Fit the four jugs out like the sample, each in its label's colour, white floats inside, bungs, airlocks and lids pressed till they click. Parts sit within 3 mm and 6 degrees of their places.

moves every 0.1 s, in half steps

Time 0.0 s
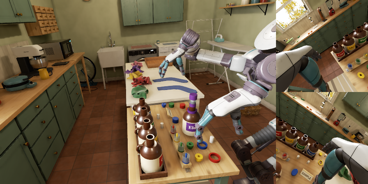C525 R550590506500600500400500495119t521486652i530630654m506630655e613582607 L562596361500600501600500506119t522514652i530370654m506370654e659605298

hold
R500498500 L500496500
R500490500e497500497 L500490500e497498503
R502478500e495496495 L500480500e495492505
R502468500e496486493 L502470500e495484505
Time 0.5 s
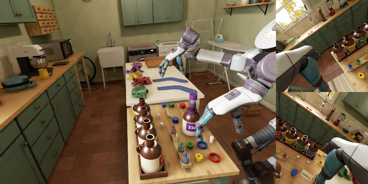C525 R550588506500600500400500495119t521486652i530630654m506630655e613581607 L562593361500600501600500506119t522514652i530370654m506370654e658605299

R502462500e499476494 L502462501e493476506
R500454500e499468494 L502452500e492468508
R500444500500500502500e498462492 L500444500e490462509
R500442500e498460492 L500442500500500502500e490460509
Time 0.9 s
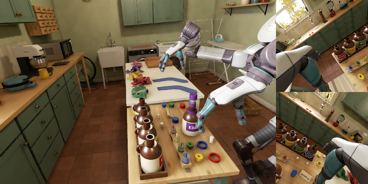C525 R550578506499600500400499495119t521486652i530630654m506630655e612575605 L562584361500600501600500506119t522514652i530370654m506370654e656598301

R500448500e501460494 L500448500e492462508
R500452500e501460496 L500452500e495462505
R500456500e501462496 L500456500e495462505
R500458500e501464498 L500458500e495464505
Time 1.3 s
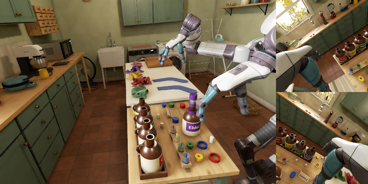C525 R551568506499600500400499495119t521486652i530630654m506630655e612567604 L562574361499600501600501506119t522514652i530370654m506370654e655591302

R500460500e503464497 L500460500e497464505
R500460500e504462499 L500460500e499462504
R500460500e504462499 L500460500e501462504
R500454500e503458497 L500456500e499460504
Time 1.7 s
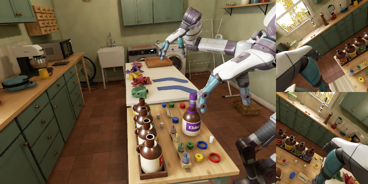C525 R551559506499600500400499495119t521486652i530630654m506630655e613559603 L562565361499600501600500506119t522514652i530370654m506370654e655583303

R500452500e506456499 L500452500e499458504
R500456500e506456499 L500454500e503456503
R502452500e508454498 L500450500e501454504
R502452500500500502500e508452498 L502452501e503454503
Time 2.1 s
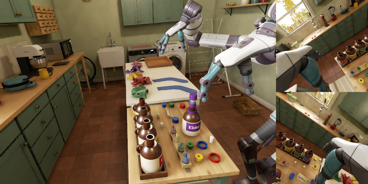C525 R551550506499600500400499495119t521486652i530630654m506630655e614550603 L562555361499600501600501506119t522514652i530370654m506370654e655574303

R502454500e510454500 L502454501e505456503
R502454500e510454500 L502456500499500502500e507456504
R500448500e512448499 L500448498e505452505
R500450500e512448499 L500450500e505450505
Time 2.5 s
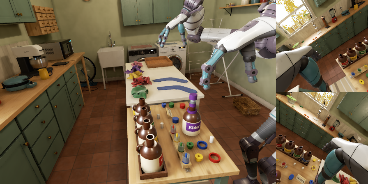C525 R551540506498600500400498495119t521486652i530630654m506630655e616540602 L562546361498600500600502506119t522514652i530370654m506370654e655565304

R500458500e514454499 L500458500e507454504
R502458500e516454498 L500458502e510456506
R500454500e518448500 L500454500e512452507
R500452500e522444499 L502450500e512448507
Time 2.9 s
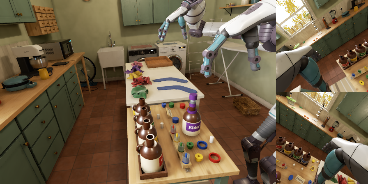C525 R551530506498600501400498495119t521486652i530630654m506630655e618530602 L562536361498600501600502506119t522514652i530370654m506370654e657555306

R500458500e522448499 L502456500e512452509
R500464500e524454497 L500464500e513456511
R498472500e528456498 L498474500500500498500e519458510
R496486501500500498500e524466499 L496486499e515470511
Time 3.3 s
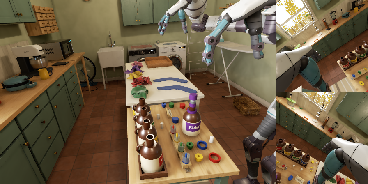C525 R551522506498600501400498495119t521486652i530630654m506630655e623519601 L562528361499600500600501506119t522514652i530370654m506370654e660546308

R496500499e514486497 L496500501501500498500e506490509
R496512499 L494512501e497506507
R496504499500500500500
R498494500
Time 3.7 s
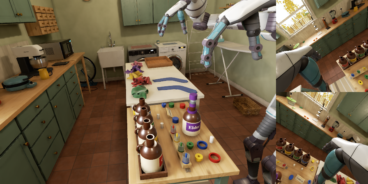C525 R550525506500600501400500495119t521486652i530630654m506630655e625518601 L561530361501600501600499506119t522514652i530370654m506370654e661546309

hold
hold
hold
hold
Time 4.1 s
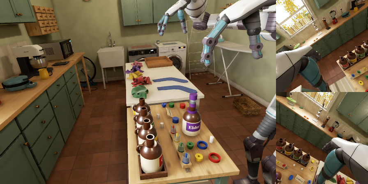C525 R550523507500600500400500495119t521486652i530630654m506630655e625518601 L562529361500600501600500506119t522514652i530370654m506370654e661545309

Ri501500500m501500500
Ri503500500m502500500
Rm503500500
Ri503501500
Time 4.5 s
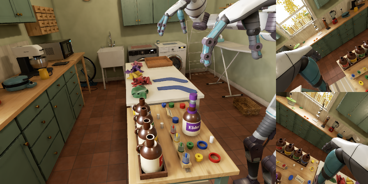C525 R550524506500600500400500495119t521486652i532629654m508630655e625518601 L561529361500600501600500506119t522514652i530370654m506370654e661545309

hold
hold
hold
hold
R500500498
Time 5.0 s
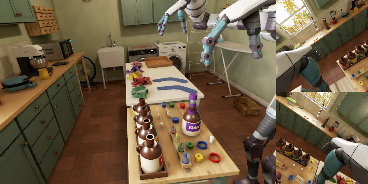C525 R550523506500600500400500495119t521486652i534630654m509630655e625518601 L562529361500600501600500506119t522514652i530370654m506370654e661545309

R501502496498500499500
R502508491496498499500
R503514485493496497500
R504520481491494496500e503508503
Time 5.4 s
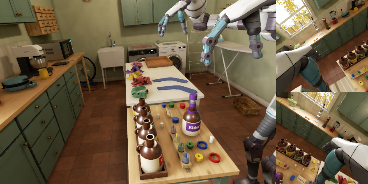C525 R551526504501600497400501493119t521486652i534630654m509630655e625520601 L562529361500600501600500506119t522514652i530370654m506370654e661545309

R506524474488494494500e505508505
R509530467484492493500e505514505
R511534460482490492500e505520505
R513542458479490490500e506524507
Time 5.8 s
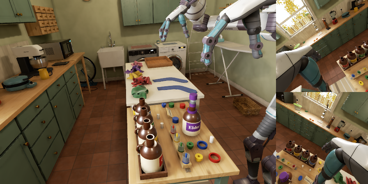C525 R552531498506599488401504487119t521486652i534630654m509630655e625522601 L562529361500600501600500506119t522514652i530370654m506370654e661545309

R516540453475490489500e508524508
R519544448471490488500e509528510
R524542445468492485500e510530510
R530544442465492483500e510534510
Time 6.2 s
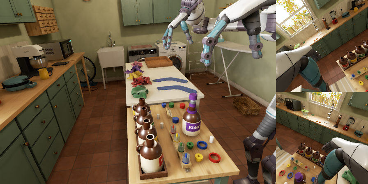C525 R556540487515595471403509480119t521486652i534630654m509630655e627527603 L562529361500600501600500506119t522514652i530370654m506370654e661545309

R533538439463492482500e512534509
R535540439458494479500e515538511
R535532439456496477500e517538512
R536528441453498474500e519538512
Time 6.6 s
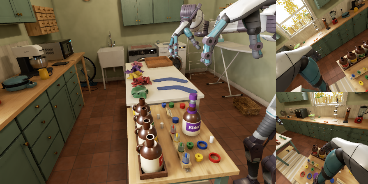C525 R563547473529581448405515472119t521486652i534630654m509630655e629534604 L562529361500600501600500506119t522514652i530370654m506370654e661545309

R536524444451500472500e519542512
R535518449448504471500e522542513
R530512454447508467500e524544515
R524504460444512464500e525542513
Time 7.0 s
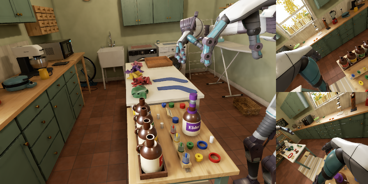C525 R570550461541552425409523466119t521486652i534630654m509630655e633542606 L562529361500600501600500506119t522514652i530370654m506370654e661546309

R513498468444518462500e528540514
R505496478443522458500e530542514
R493484489441526450500e527540512
R480468501437530441500e527536510
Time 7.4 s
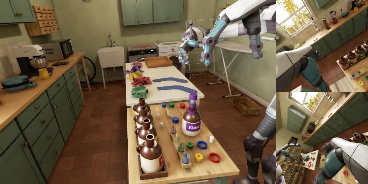C525 R572546455537506407413536467119t521486652i534630654m509630655e638550609 L562529361500600501600500506119t522514652i530370654m506370654e661545309

R462454513432532429500e522532507
R448436524428532420500
R436426533426530410500
R433422540425524406500
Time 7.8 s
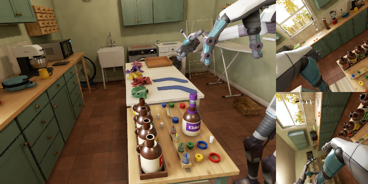C525 R561532460504449414432561460119t521486652i534630654m509630655e641555610 L562529361500600501600500506119t522514652i530370654m506370654e661545309

R432424542425518406500
R436434543427512408500
R440446544428508410500
R444462544428506410500
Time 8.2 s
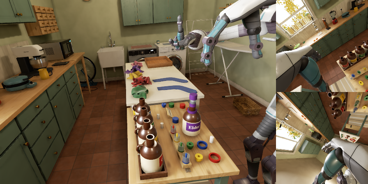C525 R545517470455426450470565431119t521486652i534630654m509630655e640555609 L562529361500600501600500506119t522514652i530370654m506370654e661545309

R448482543428508412500e490500494
R452498542428508412500e490498494
R458518540431510413500e495498495
R466532541433512415500e497500497
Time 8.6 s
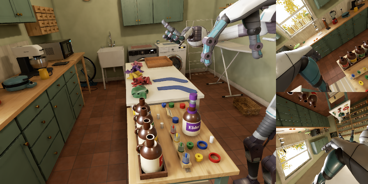C525 R534517481413452486497532405119t521486652i534630654m509630655e639555608 L562529361500600501600500506119t522514652i530370654m506370654e661545309

R476550538436516416500e497500497
R484564537438520418500e498502499
R494568534441522421500e498500499
R505572532446524424500
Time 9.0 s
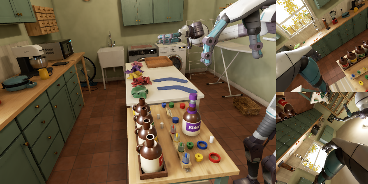C525 R529530489401506508491489401119t521486652i534630654m509630655e638555607 L562529361500600501600500506119t522514652i530370654m506370654e661545309

R516580527450526425500e500502500
R526576523453528429500
R534570521456528434500e500498500
R541570517460528435500
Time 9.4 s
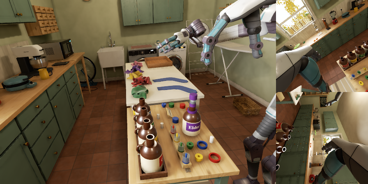C525 R535549494419557514463467413119t521486652i534630654m509630655e639556607 L562529361500600501600500506119t522514652i530370654m506370654e661545309

R544562514466530440500e498496500
R546552512470530443500e498496499
R550548511474528449500e500498498
R549544509479528452500e498502499
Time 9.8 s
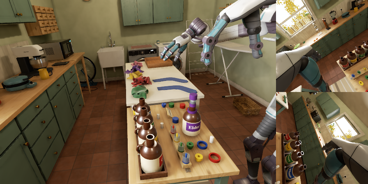C525 R547563497454588509431471433119t521486652i534630654m509630655e639556607 L562529361500600501600500506119t522514652i530370654m506370654e661545309

R549538509481526455500e498502499
R547528508485524460500e498500499
R545526506488522464500
R540522505491520469500
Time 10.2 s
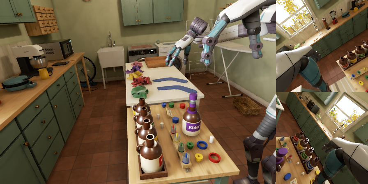C525 R557569498478597505417483447119t521486652i534630654m509630655e639557607 L562529361500600501600500506119t522514652i530370654m506370654e661545309

R536516506492518473500
R532514505493514477500
R526510504496512481500
R519508504498510484500
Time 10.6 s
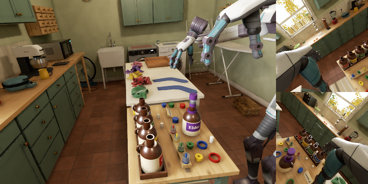C525 R565572499496600501409496458119t521486652i534630654m509630655e639557607 L562529361500600501600500506119t522514652i530370654m506370654e661545309

R515506501497508488500
R508504500
R504502501
hold
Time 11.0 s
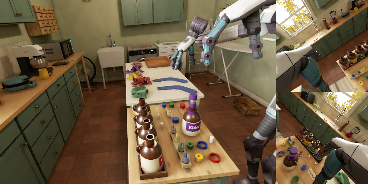C525 R566573499500600500408499460119t521486652i534630654m509630655e639557607 L562529361500600501600500506119t522514652i530370654m506370654e661545309

hold
hold
R503518497t500502501i500497501m500498500
R509540496t500505501i500494501m500494500
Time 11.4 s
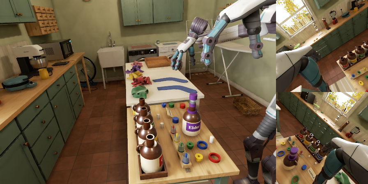C525 R567575499500600500408499460119t521487652i534629654m509629654e639557607 L562529361500600501600500506119t522514652i530370654m506370654e661545309

R514572497t500509501i500491501m500491500
R516592496t500511501i500490500m500489500e527528510
R518606496t500512501i500490500m500489500e531532509
R516608496500500500500i500490500m500489500
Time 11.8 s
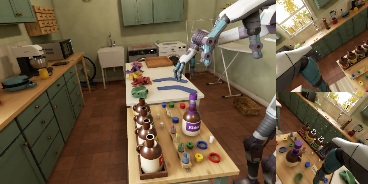C525 R570594498500600500408500460095t522501656i534616655m509616654e644563609 L562529361500600501600500506119t522514652i530370654m506370654e661546309

R515606494t500504499i500490500m500489500
R515610494t500501498i500489500m500489500
R515608494t500504499i500496500m500495500
R516608496t500508500i500496500m500496500
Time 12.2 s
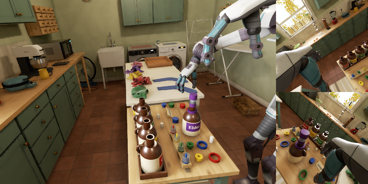C525 R573619497500600500408500460079t522506653i534605655m509605654e652574609 L562529361500600501600500506119t522514652i530370654m506370654e661545309

R516608496t500499500i500499500m500499500e526536496
R513608495t500512500i499492499m500492499e523534495
R513608495t499500500i500499500m500499500
R513606495t500503500
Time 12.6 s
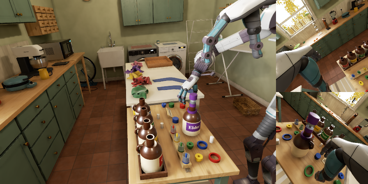C525 R575638496500600500408500460069t521511654i533601654m509601654e656580608 L562529361500600501600500506119t522514652i530370654m506370654e661545309

R512604497t500503499i500500501m500501500
R510594498t500502500i500501500m500501500
R508574498
R504550501t500499500
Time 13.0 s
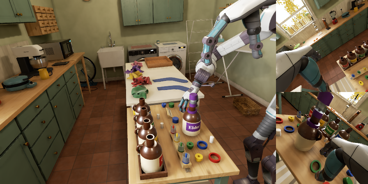C525 R577655496500600500408500460070t521513654i534603655m509603654e660587605 L562529361500600501600500506119t522514652i530370654m506370654e661545309

R502528500
R500514500
hold
R500504500
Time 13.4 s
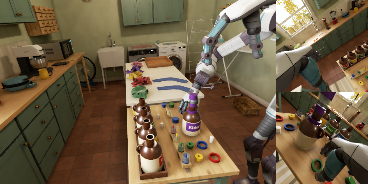C525 R577658496500600500408500460070t522512653i534603655m509603654e661589604 L562529361500600501600500506119t522514652i530370654m506370654e661545309

hold
hold
hold
R498518499t500502500i500498500m500498500e495502495
R495536497t500505500i500495500m500495500
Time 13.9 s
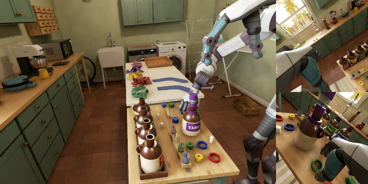C525 R577659495500600500408500460070t522513653i534603655m509603654e661589604 L562529361500600501600500506119t522514652i530370654m506370654e661545309

R495544497t500505500
R498538499t500505500i500495500m500495500
R498528500t500504500i500495500m500495500
R500518500t500504500i500495500m500495500
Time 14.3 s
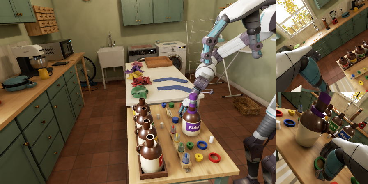C525 R576668495500600500408500460058t522518653i534597655m509596654e661592602 L562529361500600501600500506119t522514652i530370654m506370654e661545309

R500508500t500504500i500495500m500495500
Rt500504500i500495500m500495500
Rt500504500i500495500m500495500
Rt500499500i500495500m500501500
